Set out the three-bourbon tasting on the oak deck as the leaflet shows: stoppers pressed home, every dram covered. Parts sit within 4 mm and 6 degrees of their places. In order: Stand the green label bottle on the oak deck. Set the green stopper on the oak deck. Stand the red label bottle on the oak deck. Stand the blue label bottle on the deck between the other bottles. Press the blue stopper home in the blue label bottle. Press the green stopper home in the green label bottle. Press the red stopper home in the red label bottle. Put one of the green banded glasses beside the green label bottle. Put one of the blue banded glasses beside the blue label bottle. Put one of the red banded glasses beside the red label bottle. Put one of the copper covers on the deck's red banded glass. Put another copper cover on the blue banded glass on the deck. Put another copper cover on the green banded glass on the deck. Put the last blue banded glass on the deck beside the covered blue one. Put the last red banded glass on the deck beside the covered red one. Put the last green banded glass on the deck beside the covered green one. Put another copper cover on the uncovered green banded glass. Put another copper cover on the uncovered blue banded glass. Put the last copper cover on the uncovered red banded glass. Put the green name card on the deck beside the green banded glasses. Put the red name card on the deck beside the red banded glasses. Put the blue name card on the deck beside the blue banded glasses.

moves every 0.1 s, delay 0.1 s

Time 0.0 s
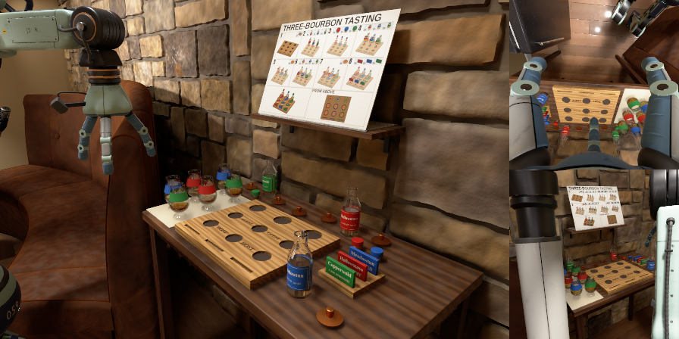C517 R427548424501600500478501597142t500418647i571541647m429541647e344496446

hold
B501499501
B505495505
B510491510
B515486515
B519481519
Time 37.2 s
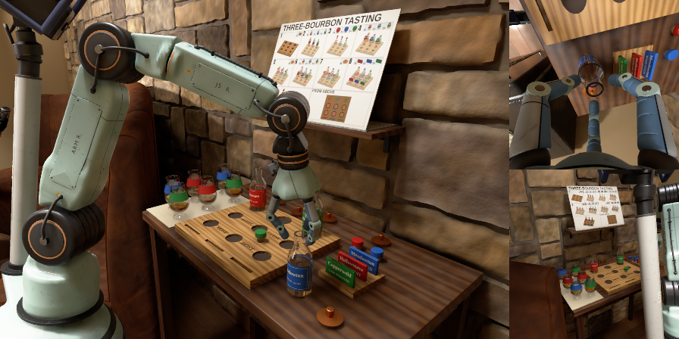C517 R525588412512599506599488494048t500469646i528516646m472516646e436498421

R500505500t500507499i492496498m507496498
Rt500509498i490494497m510494497
R500500500t500499501i500500501m500500501
Rt500503500i496498500m504498500
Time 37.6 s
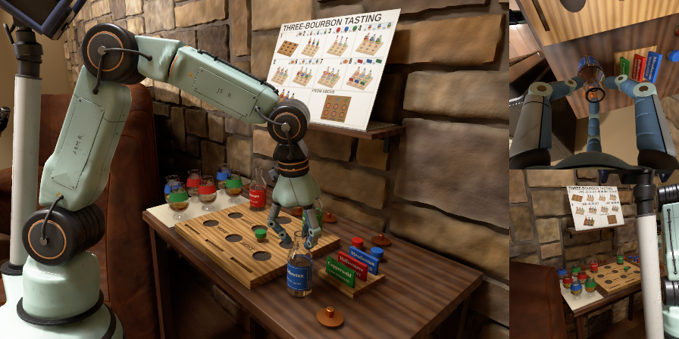C517 R525590412512599506599488494029t500477644i519511644m480511644e436498421

Rt500500502i505503503m494503503
hold
Rt500502501
Rt500504501
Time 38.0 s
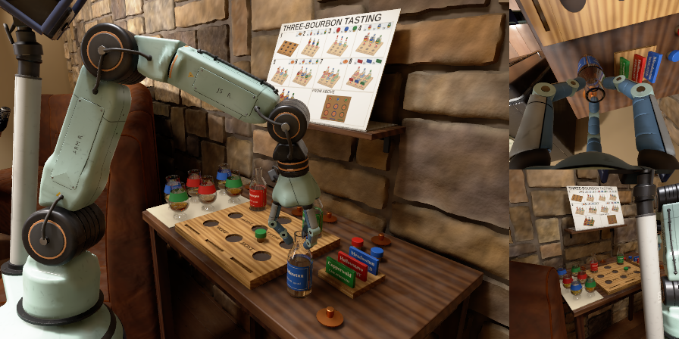C517 R525590412512599506599488494035t500477646i522513646m476513646e436498421

Rt500504500
Rt500505500
Rt500502499i496498499m504498499
Rt500505497i491495496m509495497
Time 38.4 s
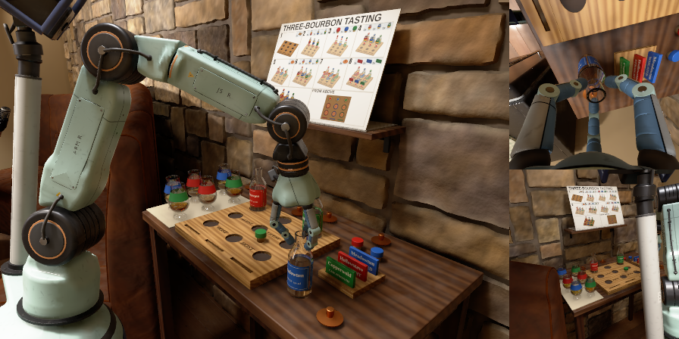C517 R525590412512599506599488494033t500481647i523513647m475514647e436498421

Rt500508496i486492494m514492495
Rt500509495i487492494m513493494
Rt500510496i488493495m512493495
Rm512494495
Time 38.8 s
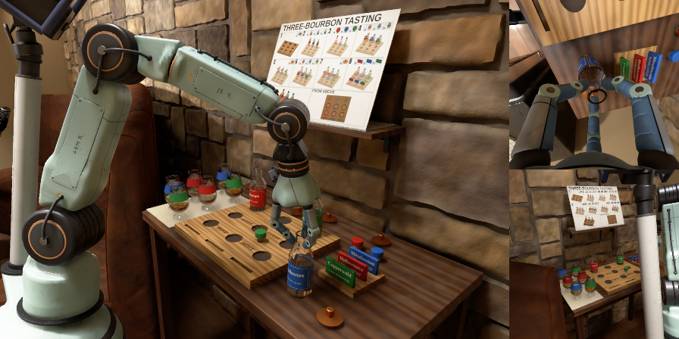C517 R525590412512599506599488494024t500483645i518510645m480511645e436498421

hold
hold
R500493501
R500485504
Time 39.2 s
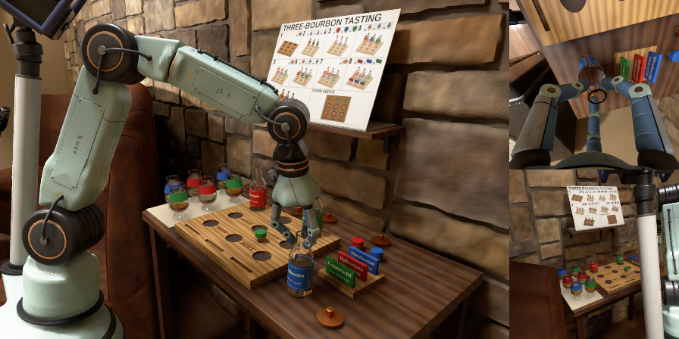C517 R525589412512599506599488494023t500484645i518510645m480511645e436498421

R498477516
R496472530
R495475541
R494482548
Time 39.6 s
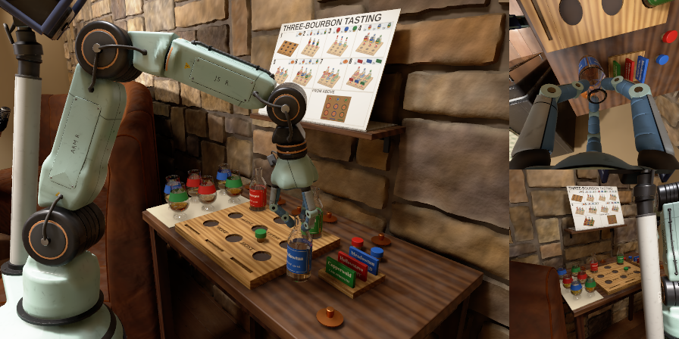C517 R524579422513599506599488494023t500484645i518510645m480511645e431497424

R494489551500500500500
R495492551500500501500
R495496552
R496499552
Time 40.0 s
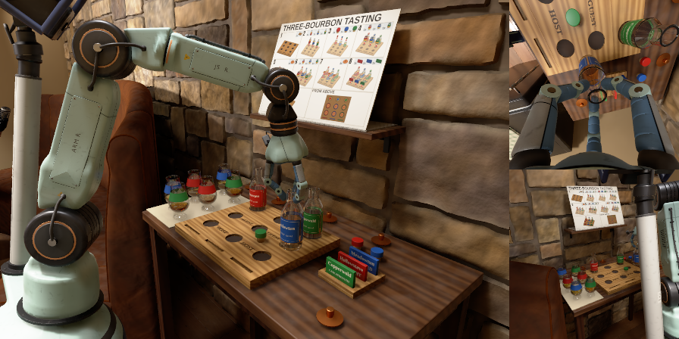C517 R521575444512599505599488494023t500484645i518510645m480511645e430497427

R496501551500500500500m512492495
R497502553
R498504551
R498505551501499501500
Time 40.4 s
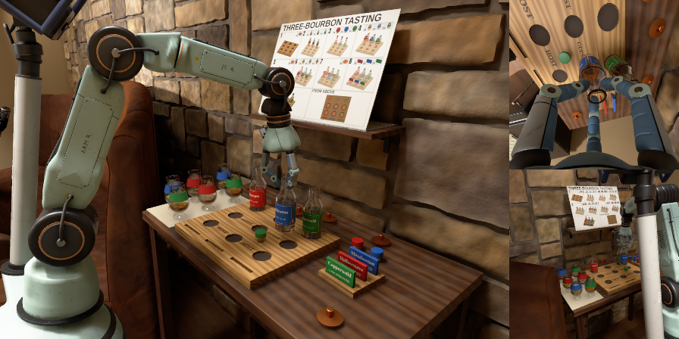C517 R520576467512599504599488494023t500484645i518510645m480511646e434499432

R499506550
R501507546
R501507532
R501506518
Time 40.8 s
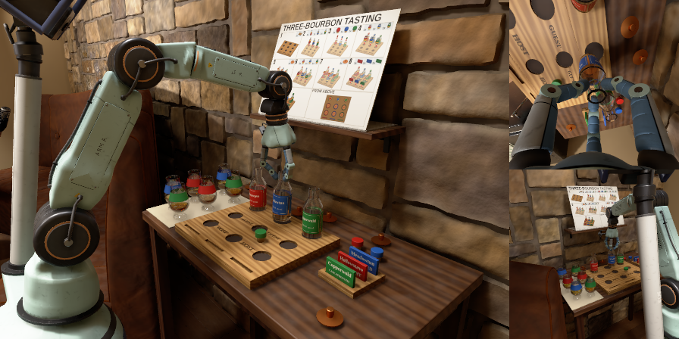C517 R520579488511599504599490495023t500484646i518510645m480511646e441504440

R501503507
R500501502500500500500
hold
hold
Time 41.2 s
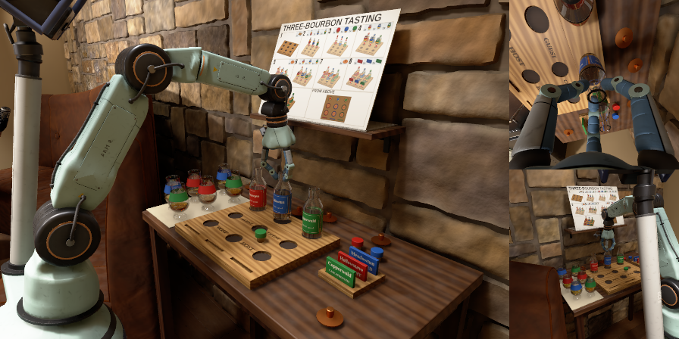C517 R520580491511599505599489495023t500484646i518510645m480511646e442505441

hold
R500500500500500498500
R500501500500500497500
R500503500
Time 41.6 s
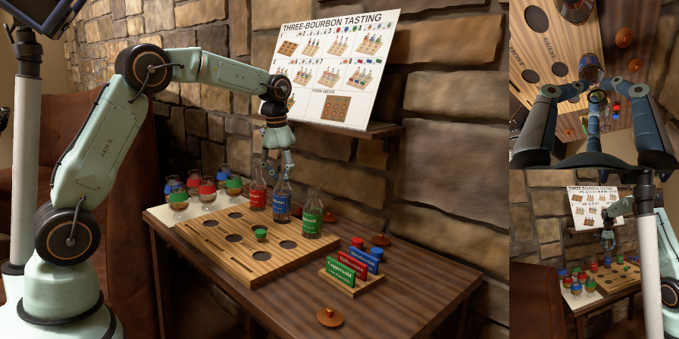C517 R520581491512599505599488495023t500484646i518510645m480511646e441505441

R500505500
R500505500
R500505500
R500505500
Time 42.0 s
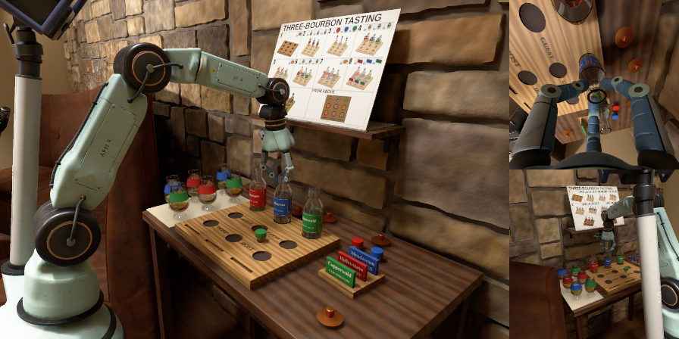C517 R520583491513599505599487495023t500484646i518510645m480511646e441505441

R500505500
R499503500i489494495m513493493
hold
R500501499
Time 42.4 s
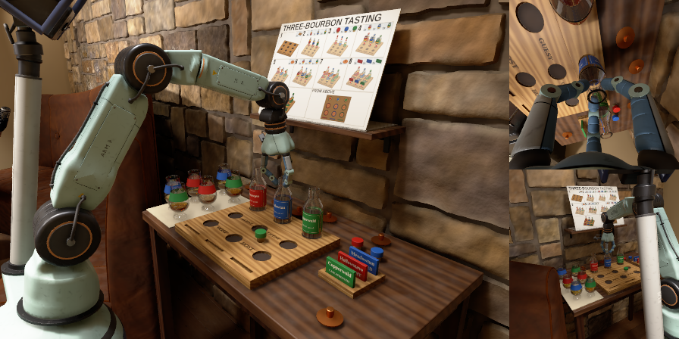C517 R520585491513599505599487495023t500484646i518510645m480511646e441505441

R500501499499500500500
hold
hold
R500499500
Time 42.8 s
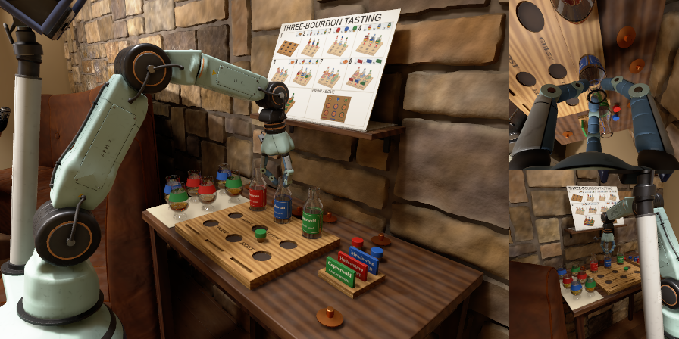C517 R520585491514599504599487495023t500484646i518510645m480511645e441505441

hold
hold
hold
R500500500t500506497i493496497m508495496
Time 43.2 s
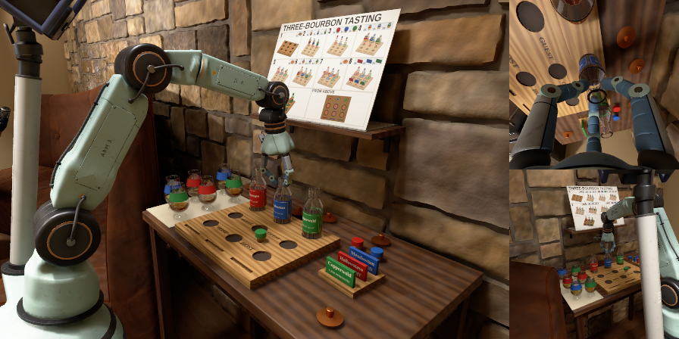C517 R520585491513599504599487495023t500484646i518510645m480511645e441505441

Rt500501499i498499499m502499499
Rt500498500i501501500m499501500
Rt500496500i503502500m497502500
Rt500491500i506503500m495503500
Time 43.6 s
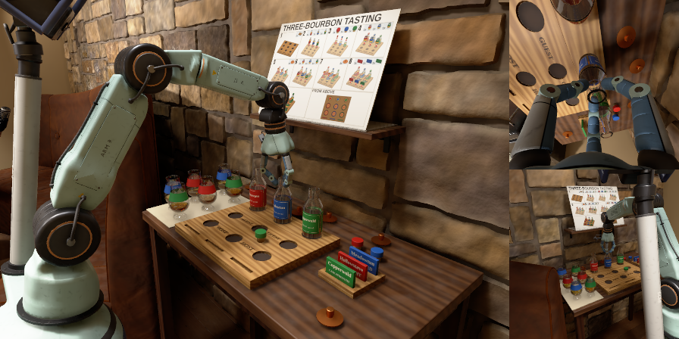C517 R520585491513599504599487495027t500482646i519511645m479512646e441505441

Rt500487501i511506501m490506501
Ri507504501m494504501
Rm498502501
Rt500497500m501500500
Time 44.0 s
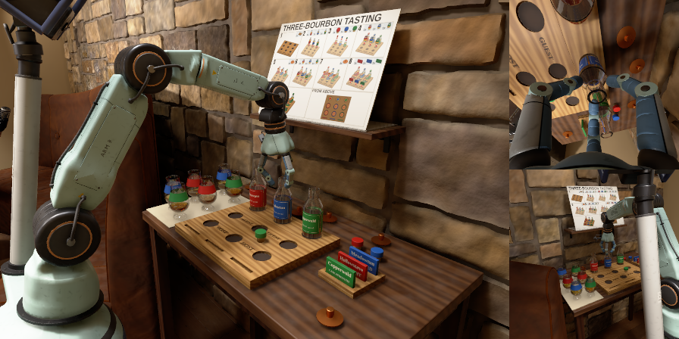C517 R520585491513599504599487495047t500470646i527515646m471516646e441505441

hold
R500498500
R500492500
R500483496501500500500
R503473487502500499500
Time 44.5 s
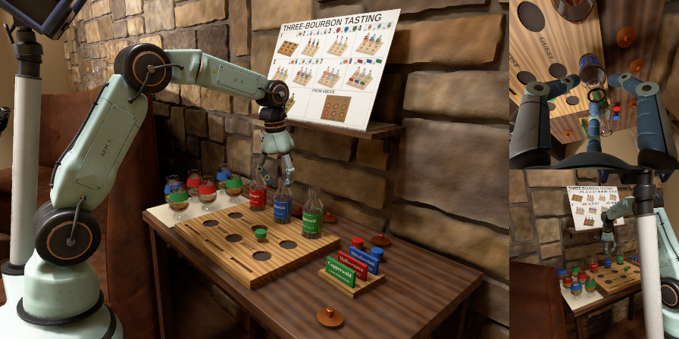C517 R520582491513599504599487495048t500468646i527516646m472516646e440504440

R509470476503500499500
R518476465503499499500
R526486458504499499500
R531496457505499499500
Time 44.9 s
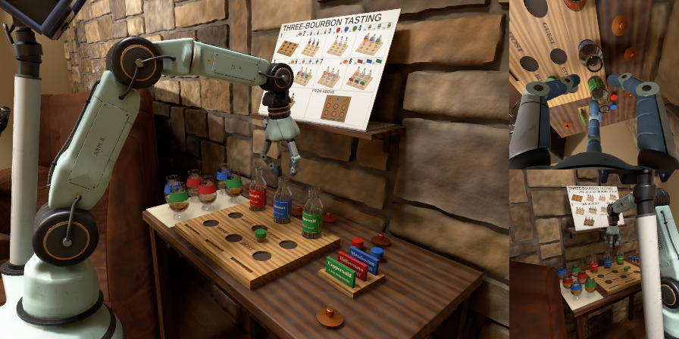C517 R525571479515598509599486495048t500468646i527516646m472516646e439502434

R534505459505499499500
R537512463505499498500
R539517465505499498500
R539521469505499498500
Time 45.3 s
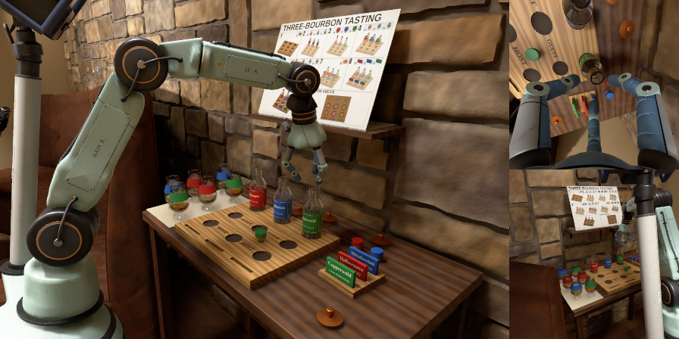C517 R541574461516597517599484496048t500468646i527516646m472516646e448506430

R540525472505499498500
R539528476505500498500
R538531479504500498500
R538535482504499498500
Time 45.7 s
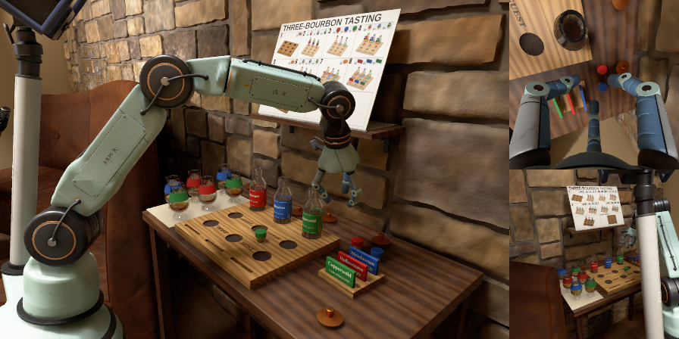C517 R558585449518595525598483495048t500468646i527516646m472516646e464516426

R536537486504499498500
R532538490504500498500
R527537495503500499500
R518529499502500499500
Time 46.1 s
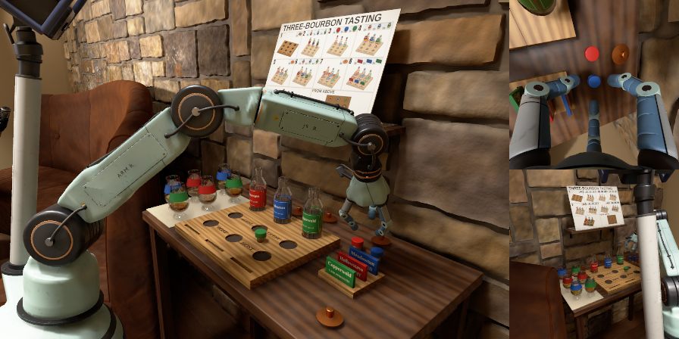C517 R574601444519593530598482496048t500468646i527516646m472516646e478531422

R509517501
R503508501
hold
hold
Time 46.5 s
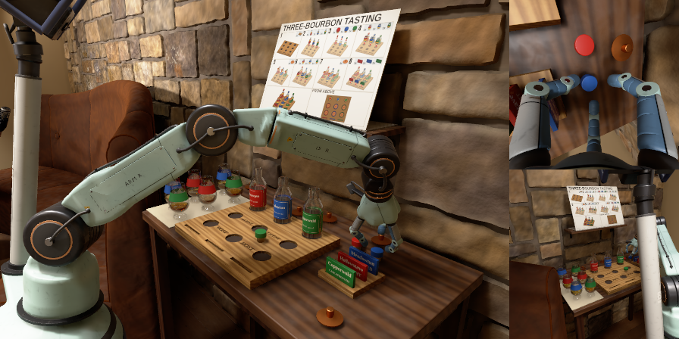C517 R577608444519593532598481495048t500468646i527516646m472516646e480534422

hold
R500503502500499500500
R501508503
R503512504
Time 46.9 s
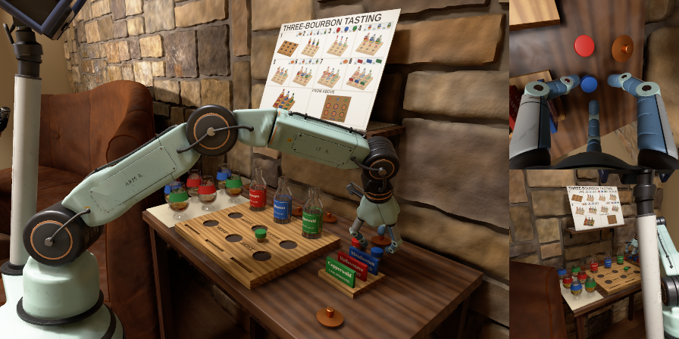C517 R578610445519593532598481496048t500468646i527516646m472516646e480535422

R503513505
R502511504
R501508503
R501505502
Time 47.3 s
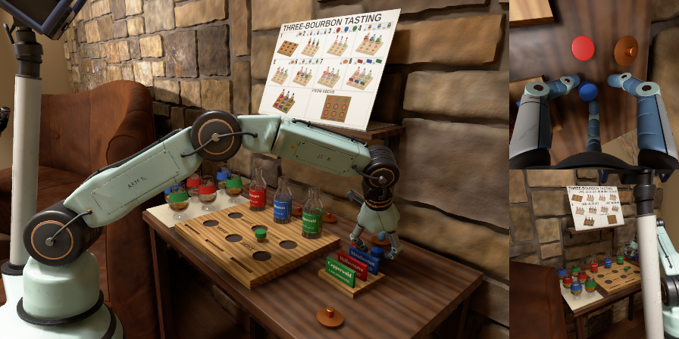C517 R579614446519593532598481496048t500468646i527516646m472516646e482538423

hold
R500500500
hold
Rt500508500m508495500
Rt500510500
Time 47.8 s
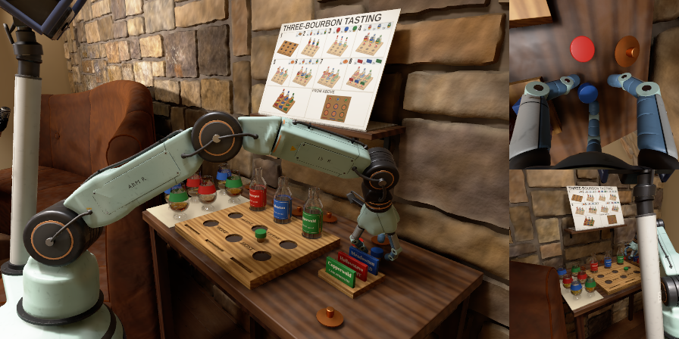C517 R579615446519593532598481496046t500469646i527516646m473515646e482538423

Rt500508500m507496500
hold
Rt500504500m505497500
Rt500506500m506496499
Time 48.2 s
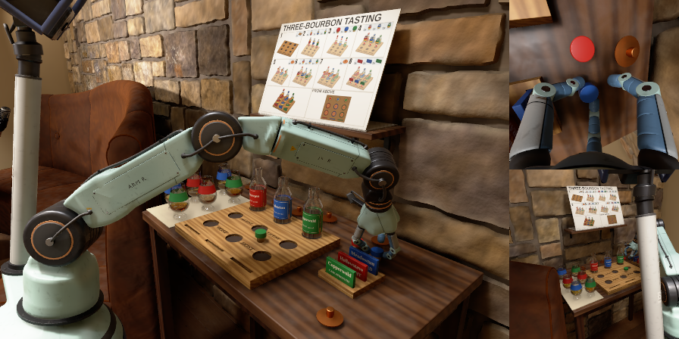C517 R579615446519593532598481496038t500476647i527516646m479513647e482538423

Rt500507499m507494498
Rt500507498m508492496
R500500500t500507497m507490495
Rt500506496m507488495
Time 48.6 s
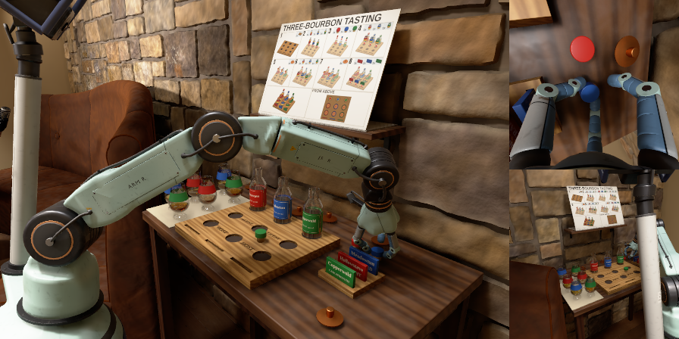C517 R579615446519593532598481496036t500477648i527516646m480514647e482538423

hold
hold
hold
R499494501
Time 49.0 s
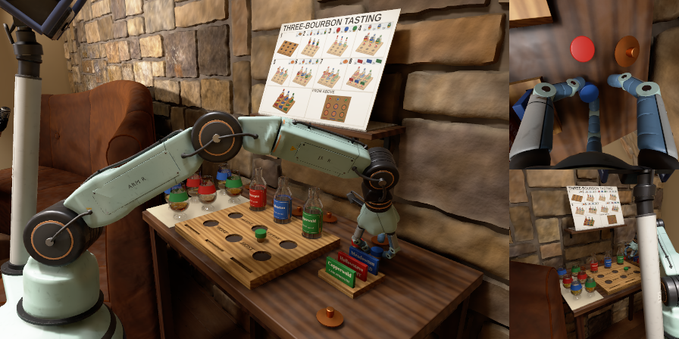C517 R579615446519593532598481496036t500476647i527516646m480512647e482538423

R497486503501499500500
R489477508503496502500
R480472512504493505500
R470470511505492506500
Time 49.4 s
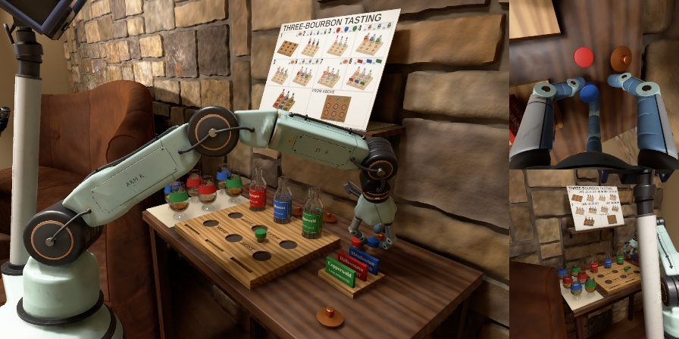C517 R574606450515592536599484501036t500476646i527516646m480512647e479534423

R462472508506492506500
R457474503505494506500
R455478498504496505500
R454481494503499504500
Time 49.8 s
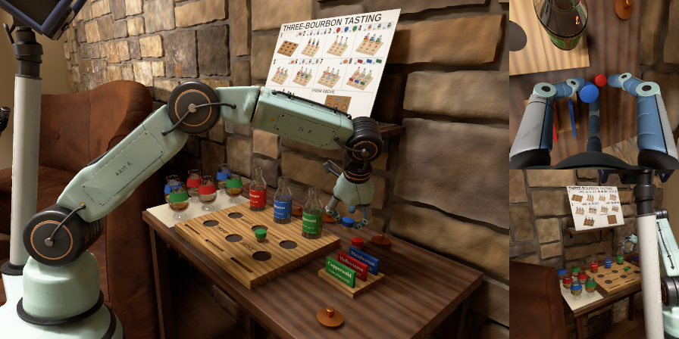C517 R556595452504590543599491509036t500476646i527516646m480512647e468520423

R452483492501501502500
R452486494499503500500
R452489499497505499500
R456495508496505498500
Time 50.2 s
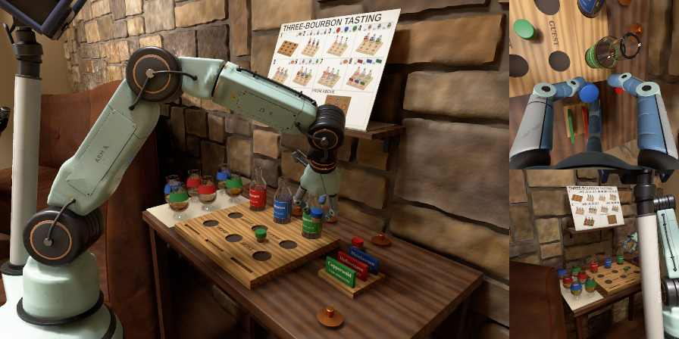C517 R535589450507590543599490504036t500476646i527516646m480512647e448505424

R463502519496505498500
R474512530496505497500
R483521537496504496500
R491529532496503496500
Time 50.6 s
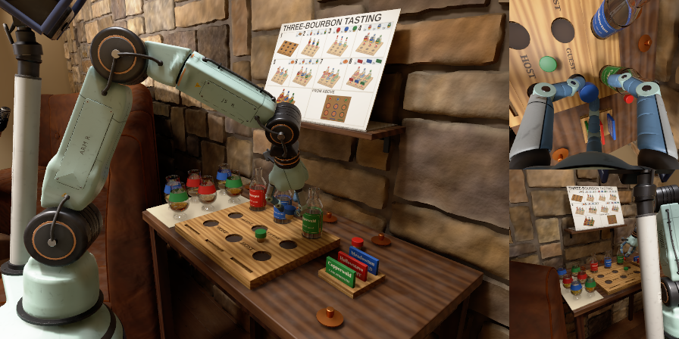C517 R523593461515592537599485498036t500476646i527516646m480512647e436499427

R496533524496502496500
R499527513498501497500
R500518504499501498500
R499509500
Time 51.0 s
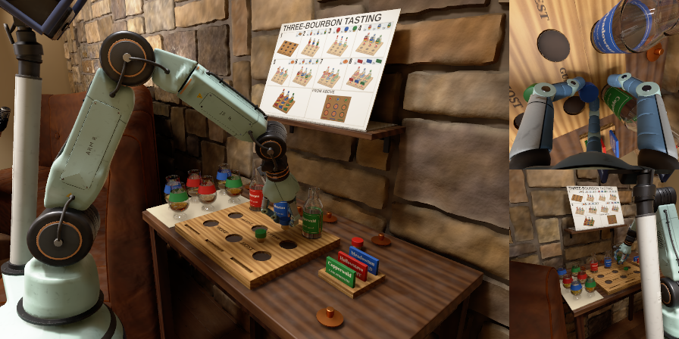C517 R522605468520592533598481496036t500476646i527516646m480512647e439501430

hold
R500500500
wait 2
R501501501
R502503501
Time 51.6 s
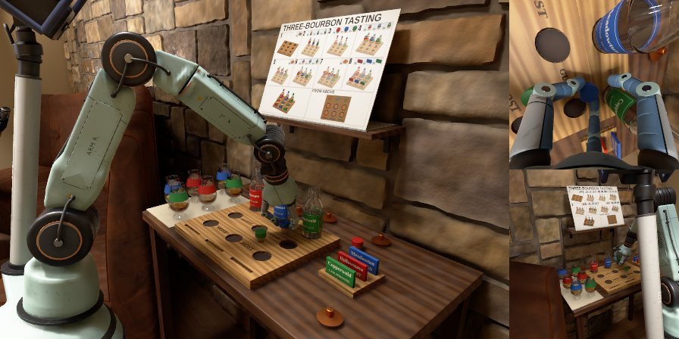C517 R522606468520592533598480496036t500476646i527516646m480512647e439501431

R501505500
R500505500
R500505500
R500505500
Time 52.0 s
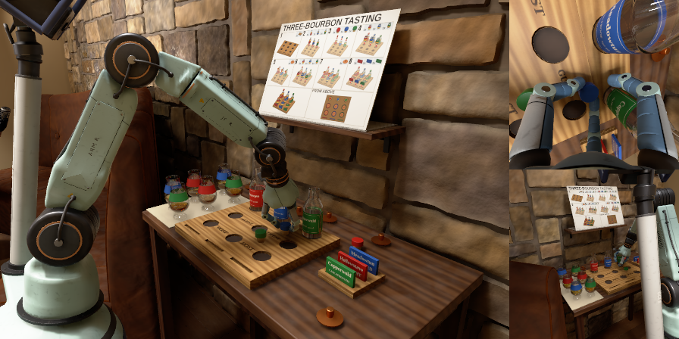C517 R522608468520592533598480496036t500476646i527516646m480512647e440502431

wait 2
Rt500501500m500499500
Rm500499500
Rt500499500i501501500m499500500
Rt500497500i503502500m498501500
Rt500495500i504502500m496501500
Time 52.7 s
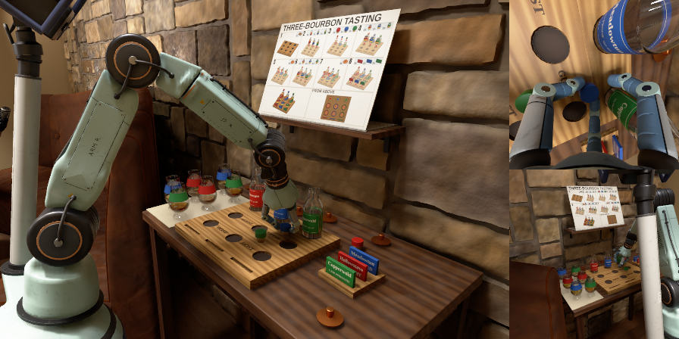C517 R522608468520592533598480496038t500475647i528516646m479513647e440502431

Ri501500500m496501500
Rt500496500i497498500m494503500
Ri497498500m496502500
hold
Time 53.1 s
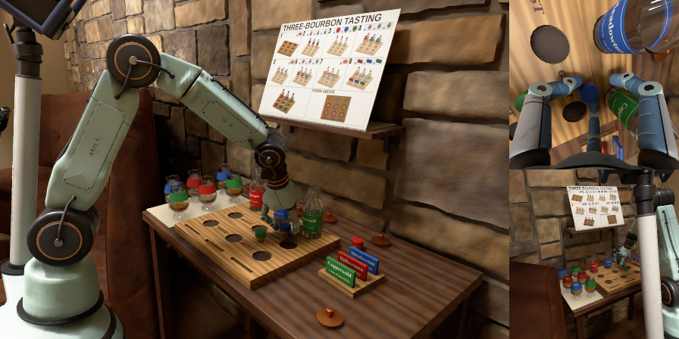C517 R522609468520592533598480496046t500470647i529516646m474515647e440502431

Rt500499500i499500500m499500499
hold
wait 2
R499500499498500501500
R499501499496501502500
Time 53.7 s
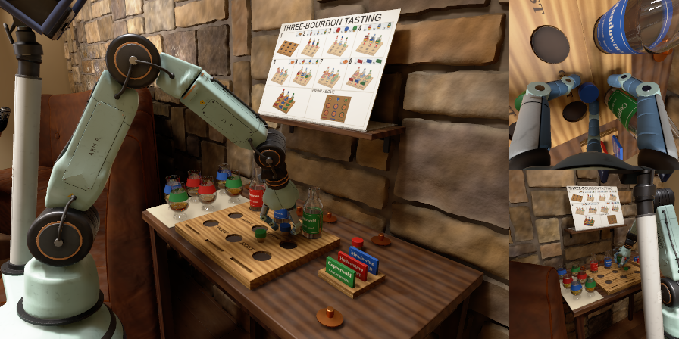C517 R522609468520593532598480496047t500469647i527516646m473516646e440502431

R499501499492503503500
R498501499488504504500
R498501499487504505500
R499501499488503504500
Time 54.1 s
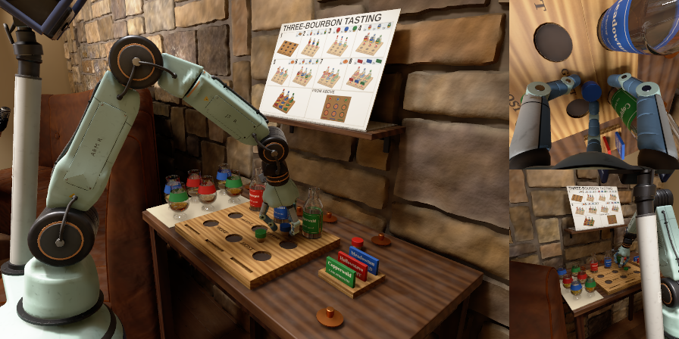C517 R521609467516597519599485494047t500469647i527516646m473516646e442503433

R500501499491503503500
R500500500494502502500
R500500500496501501500
hold
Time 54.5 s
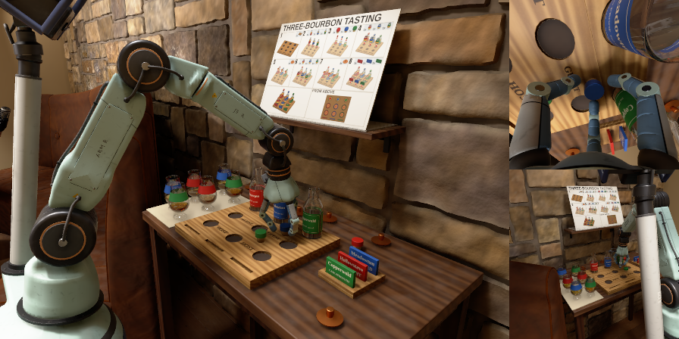C517 R521609467512599506599488492047t500469647i527516646m473516646e443504435

hold
hold
Rt500505500i496498500m504498500
hold
Rt500505500
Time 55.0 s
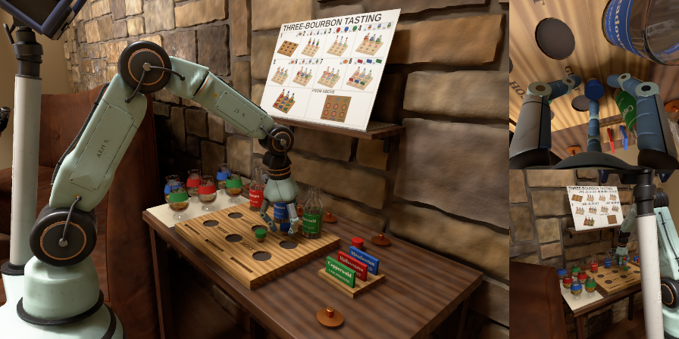C517 R521609467512599506599488492041t500472647i525515646m475514646e444504436

Rt500505500i496498500m504498500
Rt500505500i497498500m504498500
Rt500505500i497498500m504498500
Rt500505500i496498500m504498500
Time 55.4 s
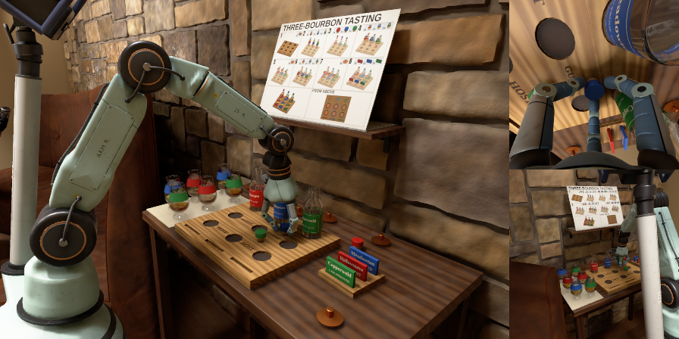C517 R521609467512599506599488492031t500478647i521512646m479512646e444504436

Rt500505500i497498500m504498500
Rt500505500i496498500m504498500
Rt500505498i495497498m505497498
R500500500t500512494i485491492m515491492
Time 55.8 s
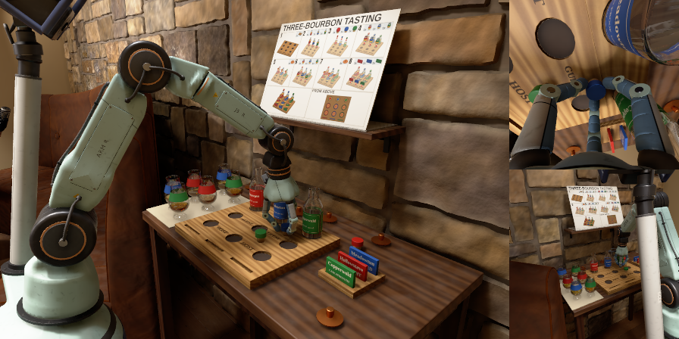C517 R521609467512599506599488492027t500481647i520512647m481512647e443504436

Rt500519489i476486485m524485485
Rt500521488i475485483m526484483
Rt500520489i475486485
Ri476486485
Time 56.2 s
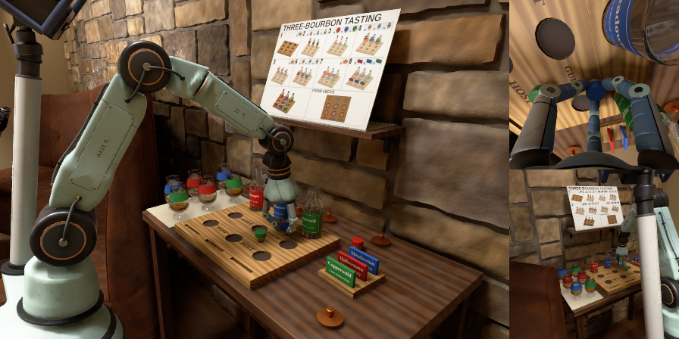C517 R521609467512599506599488492024t500483646i518511645m482511646e444504436

hold
hold
R500493500
R500483501
R500470505
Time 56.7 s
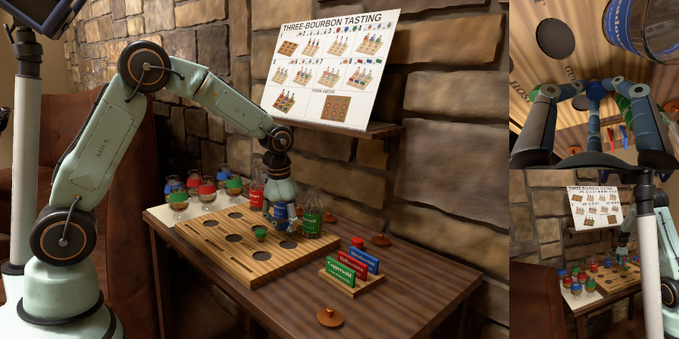C517 R521607467512599506599488492024t500483646i518511645m482511646e442504435

R500459509500501501500
R500452512
R499450514
R498454519
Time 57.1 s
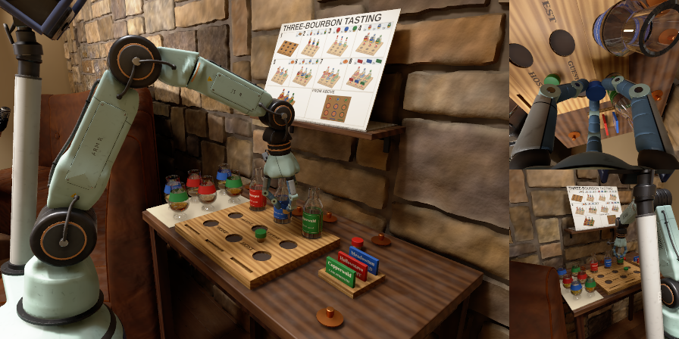C517 R521588471512599506599489491024t500483646i518511645m482511646e437501434

R498459525500499501500
R499471533
R499486537
R500498531
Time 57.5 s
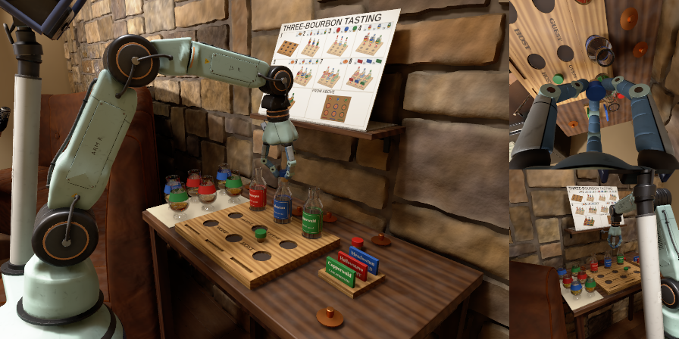C517 R520573483511599505599489492024t500483646i518511645m482511646e439503438

R500504519
R500504509
hold
hold
